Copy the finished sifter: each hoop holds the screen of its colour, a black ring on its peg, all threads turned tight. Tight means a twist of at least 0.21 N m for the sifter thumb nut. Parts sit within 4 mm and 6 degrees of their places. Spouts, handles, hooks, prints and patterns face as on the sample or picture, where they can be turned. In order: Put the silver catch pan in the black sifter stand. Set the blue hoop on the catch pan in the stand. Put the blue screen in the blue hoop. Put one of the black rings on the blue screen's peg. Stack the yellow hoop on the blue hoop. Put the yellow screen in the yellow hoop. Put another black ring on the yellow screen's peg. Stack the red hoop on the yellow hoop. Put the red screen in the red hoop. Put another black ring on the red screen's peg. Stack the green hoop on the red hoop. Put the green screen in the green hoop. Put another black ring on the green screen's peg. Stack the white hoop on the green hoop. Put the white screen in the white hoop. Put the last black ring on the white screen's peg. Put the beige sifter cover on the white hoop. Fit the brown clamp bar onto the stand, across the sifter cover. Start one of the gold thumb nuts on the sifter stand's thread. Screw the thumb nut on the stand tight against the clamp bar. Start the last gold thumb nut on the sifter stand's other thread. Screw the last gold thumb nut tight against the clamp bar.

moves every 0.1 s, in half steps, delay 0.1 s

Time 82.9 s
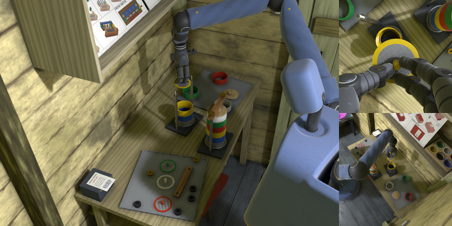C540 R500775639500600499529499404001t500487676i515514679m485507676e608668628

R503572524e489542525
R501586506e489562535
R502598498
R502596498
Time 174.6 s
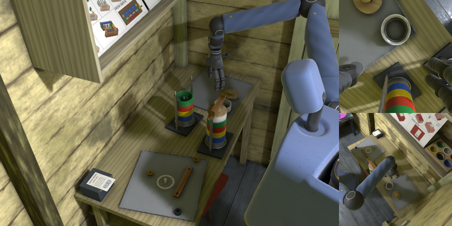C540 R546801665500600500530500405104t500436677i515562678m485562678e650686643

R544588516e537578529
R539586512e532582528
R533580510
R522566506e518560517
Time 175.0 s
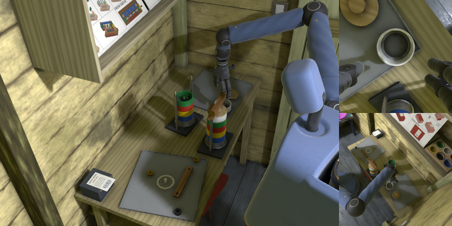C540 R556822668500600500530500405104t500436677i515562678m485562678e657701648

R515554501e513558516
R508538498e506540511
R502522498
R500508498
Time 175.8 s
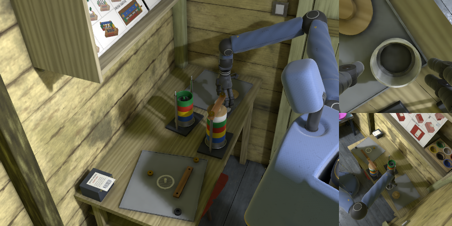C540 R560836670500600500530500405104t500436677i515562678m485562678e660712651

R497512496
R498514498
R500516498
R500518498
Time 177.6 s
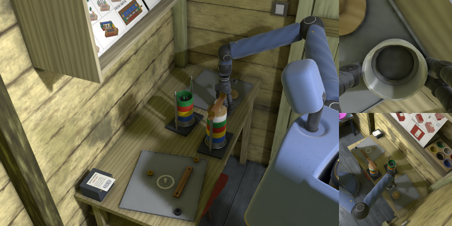C540 R559846670500600500529500404091t500441677i515555678m485555678e658720653

R500494498t500513499i500489499m500489499
R500482498
R499464496
R499440496i500490500
R497420495e509468492
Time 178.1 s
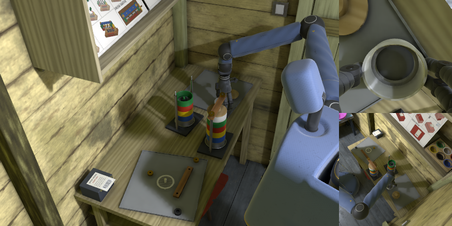C540 R559842670500600500529500404090t500441676i515554678m485554678e659719653

R491406486e504462491
R483400477e496458491
R478402470e488458490
R472402465e482458489
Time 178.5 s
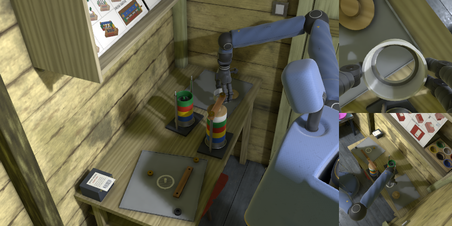C540 R557823667499600500529500404090t500441676i515554678m485554678e661710650

R470406461e477456488
R467408460e475452487
R467410458e470426475
R467414458e468406464
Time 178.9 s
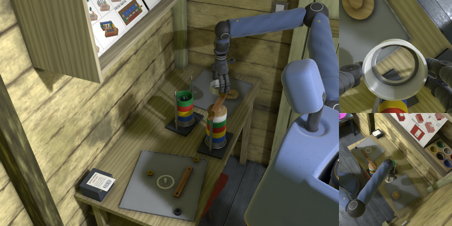C540 R551803659499600500529501404090t500441676i515554678m485554678e657699647

R461412457e464414464
R455414460e457418462
R444422465e448428464
R434428467500498500500e439450472
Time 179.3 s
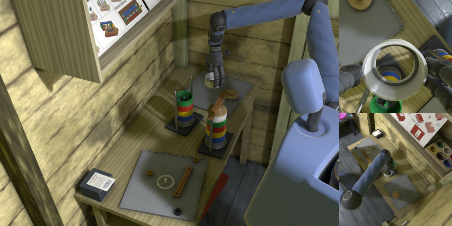C540 R542784651500600500529500404090t500441676i515554678m485554678e649679639

R421444473e428468478
R410458480e414478481
R403478485e407490484
R402496491e404502489
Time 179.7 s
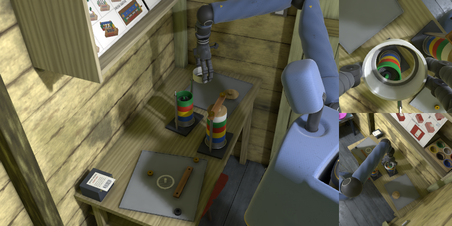C540 R525772645500600500530500404090t500441676i515554678m485554678e632669633

R411526496e412520498
R426550497500500502500e425534505
R454570497e452544516
R481578498e476548523
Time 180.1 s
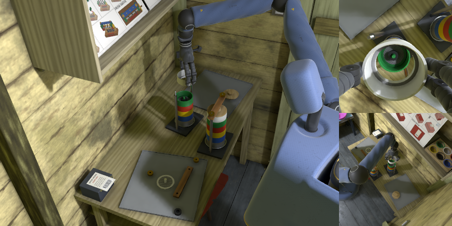C540 R505777645501600500530500404090t500441676i515554678m485554678e612672631

R497572496e491544524
R501556496e496536521
R501538496e497528515
R501524496e498520511
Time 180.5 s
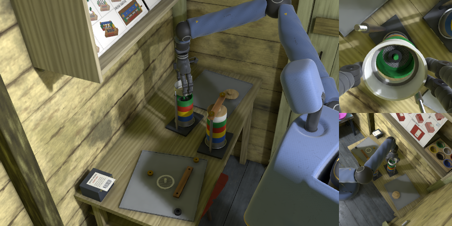C540 R502793645500600500529500404090t500441676i515554678m485554678e608680635

R501510496
hold
hold
R500496498
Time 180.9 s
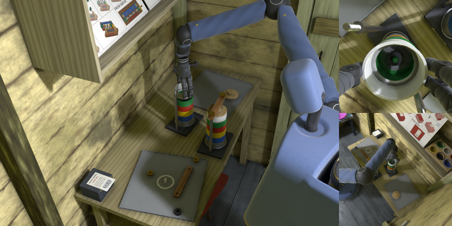C540 R502797645500600500530500404090t500441676i515554678m485554678e608682636

R500498498
R501500496
R501502494
R501502494
R501502496
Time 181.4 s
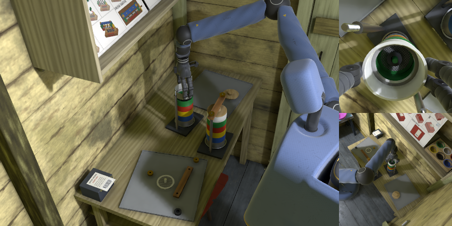C540 R503797644500600500530500404090t500441676i515554678m485554678e608682636

R502504498
R502506498
R499506496
R499506496
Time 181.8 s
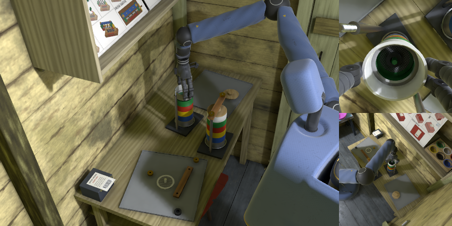C540 R503799644500600500530500404090t500441676i515554678m485554678e608683637

R500506498
R502506498
R501506496
R500496498
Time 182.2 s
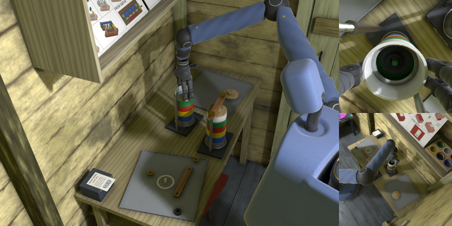C540 R503801644500600500530500404090t500441676i515554678m485554678e608684637

R500496498
hold
hold
hold
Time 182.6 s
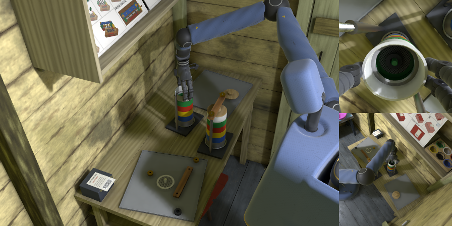C540 R503801644500600500530500404090t500441676i515554678m485554678e608684637

hold
Rt500509500i500493500m500493500
R501498496500498500500t500502500i500498500m500498500
Rt500499500i500501500m500501500
R500494498t500498500i500503500m500503500
R500480498t500497500i500504500m500504500
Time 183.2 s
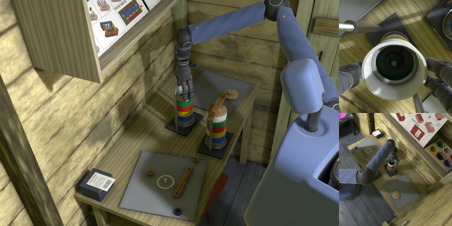C540 R503801644500600500530500405093t500439676i515555678m485555678e608684637

R499460496500502500500t500495500i500506500m500507500
R499432496t500495500i500507500m500508500
R498412492t500508500i500495500m500495500
R495408475t500517500i500488500m500488500e499456474
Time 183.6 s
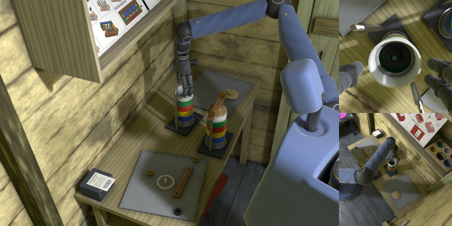C540 R503790644500600500530500404104t500435676i515562678m485562678e609680635

R488418453t500515500e490456469
R480444424i500488500m500488500e481470475
R474472401t500506500i500488500m500488500e472484481
R472496393t500510500i500488500m500488500e467496486
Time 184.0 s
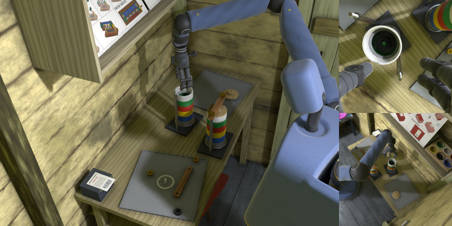C540 R499775632500600500529500404074t500451676i515547678m485547678e608671629

R472512393t500511500i500488500m500488500e463504489
R474526395t500512500i500488500m500488500e458514494
R475534397t500512500i500488500m500488500e454518495
R476542401t500512500i500488500m500488500e452522495
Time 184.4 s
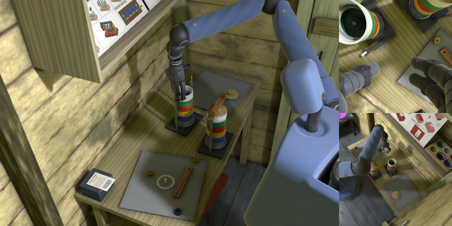C540 R493779609500600501529501404046t500464676i515533678m485533678e600670626

R476550403t500512500i500488500m500488500e448528496
R477556409t500510500i500495500m500495500e446532497
R477560409t500505500i500495500m500495500e444536495
R478560411t500501500i500498500m500499500e442538494
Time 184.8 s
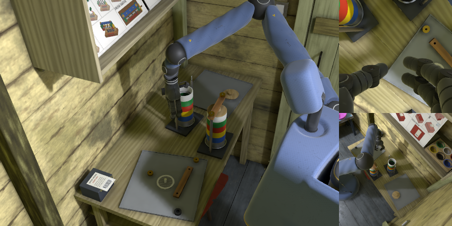C540 R488791589500600501529501404021t500477676i515522678m485522678e588675624

R480562412t500503499i500495499m500495499e439540492
R480564412t500502500i500499500m500498500e436540487
R478564413498500502500t500504499i500497499m500497499e435542483
R478564413t500500501i500501500m500501500e435544481
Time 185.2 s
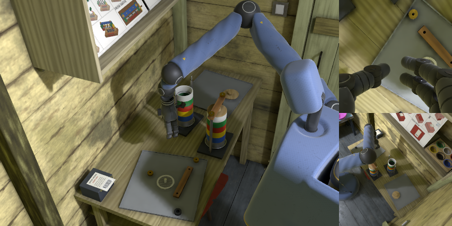C540 R483806570500600501530501404016t500480676i515518678m485518678e573682620

R480562412m500501500e432546475
R480562412e431548471
R478564415e432550469
R480566422498500500500e436552468
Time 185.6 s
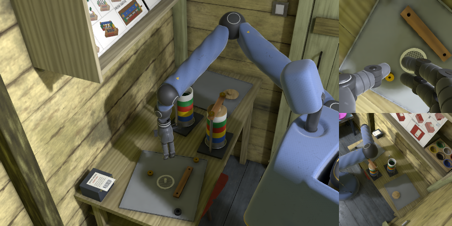C540 R478821551500600501530501404017t500480677i515519678m485519678e557691614

R484566432e443550471
R490560449
R495552466
R497538484
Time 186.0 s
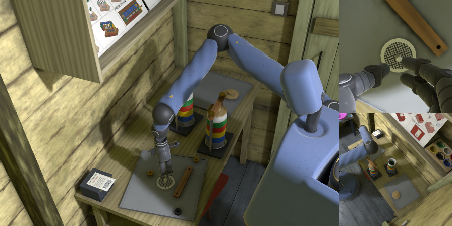C540 R474835538500600500529500404017t500480677i515519678m485519678e544701607

R498526492
R499510496
hold
R502498498
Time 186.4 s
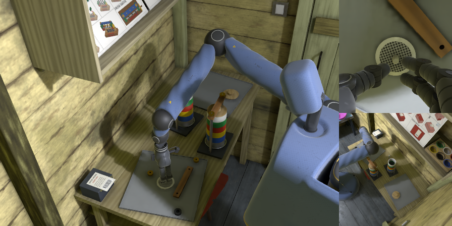C540 R474840537500600500530500404017t500480677i515519678m485519678e541706606

hold
hold
R500498498
hold
R500500498
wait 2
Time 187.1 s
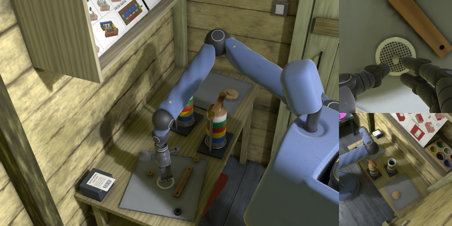C540 R474841537500600500530500404017t500480677i515519678m485519678e542707606

hold
R500502498
R500508500
R500514500
R500516500
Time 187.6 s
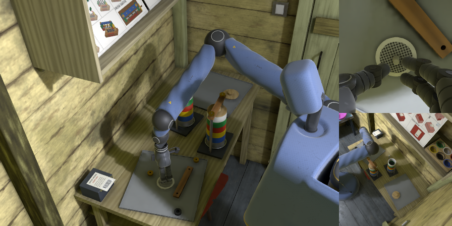C540 R474842537500600500530500404017t500480677i515519678m485519678e541707606

R500518498
R502516498
R502514498
R500510498t500505499i500496500m500497500
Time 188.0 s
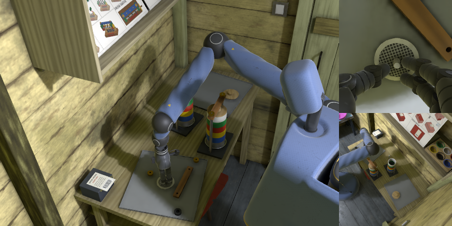C540 R474846537500600500530500404017t500480677i515519678m485519678e540710607

R500506498t500506499m500496500
Rt500505500i500495500m500496500
Rt500504500i500495500m500496500
Rt500504500i500495500m500496500
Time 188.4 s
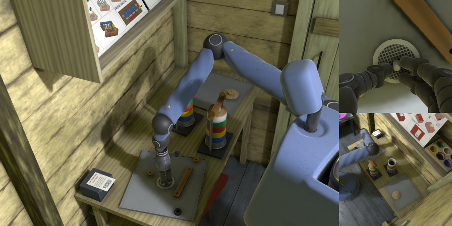C540 R474848537500600500530500404008t500485676i515516678m485516678e540712607

Rt500499500i500501500m500496500
Rt500499500i500501500m500495500
Rm500495500
Rm500495500
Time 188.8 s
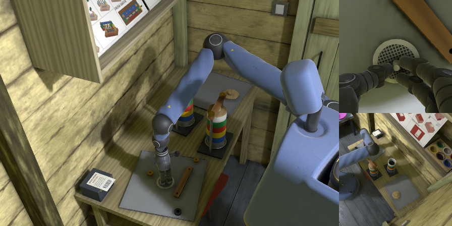C540 R474848537500600500530500404006t500485677i515515679m485511678e540712607

Rt500503499i500497499m500500499
Rt500506498i500495498m500499499
Rm500500499
Rt500505498i500495498m500499499
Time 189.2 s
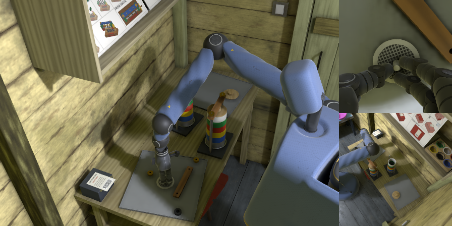C540 R474848537500600500530500404002t500486676i515514678m485508677e540712607

R502496498i500494498
R502482498e504484497
R500462498e507472496
R503436505
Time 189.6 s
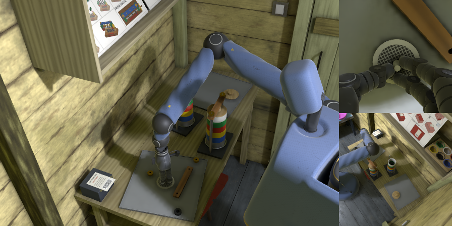C540 R474846537500600500530500404001t500487676i515514678m485507676e540710606

R510418520
R521414541
R526416558e564444534
R532422569e571446537
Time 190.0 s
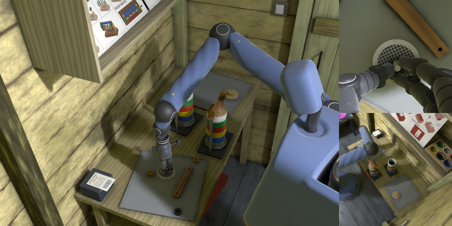C540 R476830542499600500529500404001t500487676i515514678m485507676e549700610

R535426572e575454540
R536430574e575460536
R534430575e574460532
R534430575e575462530
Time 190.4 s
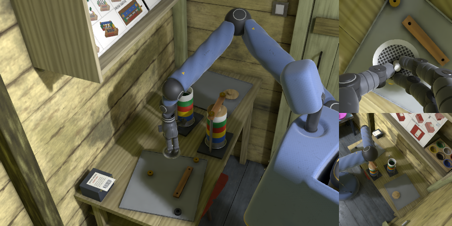C540 R484814559499600500529500404001t500487676i515514678m485507676e566688619

R536432574e575464526
R536430576
R536430574
R536432574
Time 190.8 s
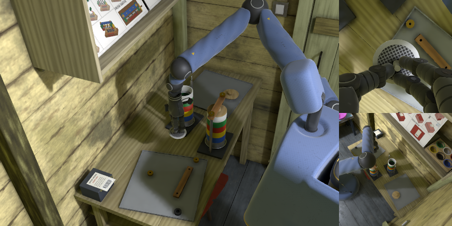C540 R492799576499600499529499404001t500487676i515514678m485507676e585679625

R532432577
R531436581e564470505
R527442584504500497500e557454488
R520446590e549448480
